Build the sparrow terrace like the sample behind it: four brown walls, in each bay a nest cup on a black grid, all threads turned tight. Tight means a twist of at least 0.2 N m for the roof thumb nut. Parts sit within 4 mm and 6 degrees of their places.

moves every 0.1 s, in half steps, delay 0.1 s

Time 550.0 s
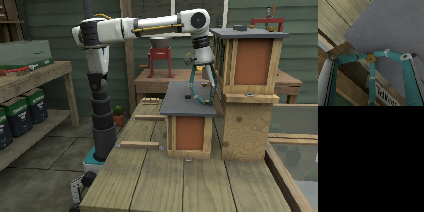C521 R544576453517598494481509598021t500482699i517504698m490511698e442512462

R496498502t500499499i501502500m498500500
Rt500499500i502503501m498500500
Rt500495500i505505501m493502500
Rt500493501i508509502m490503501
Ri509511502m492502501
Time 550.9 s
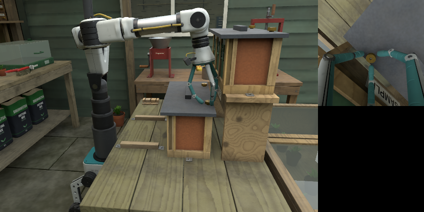C521 R544575453517598494482509598040t500473699i522513698m477514699e442512462

Ri508508503
hold
Ri508507503
Ri508507503
R497500503t500502500i503503502m502499500
R493486509t500503500i498498501m503498500
R489472520499498498500i497498501
R491468556499490498500t500503499i497497499m504498499e496486500
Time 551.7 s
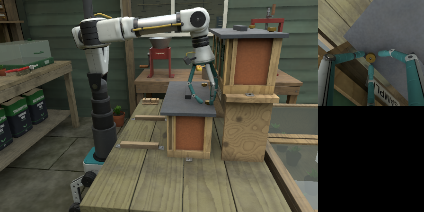C521 R544575453517598494482509598038t500475699i523514699m479512699e442512462

R496472593500482500500t500510497i488493496m512493496
R502482627500474500500t500500501i499499500m499500500
R509488644501470502500t500496502
R511492652501468502500
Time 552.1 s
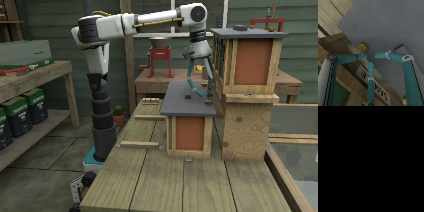C521 R543571464518598495475509596021t500482698i515509698m486508697e441510462

R510494655500468500500
R510494655500468500500
R510494655500466500500e543490525
R508494651502468499500e549490529
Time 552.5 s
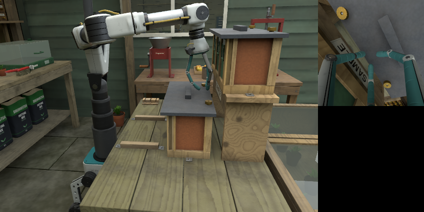C521 R545571488518598498459510590033t500477700i520511699m480511699e447509465

R511496643502470499500e548490530
R513504612502476499500e545496529
R518514577500484500500
R517524540500490500500
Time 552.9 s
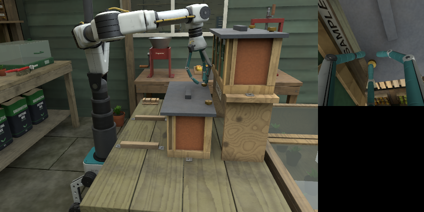C521 R547570510519598501444510583033t500477700i520511699m480511699e454507470

R512530519
R507524506
R502514504
hold
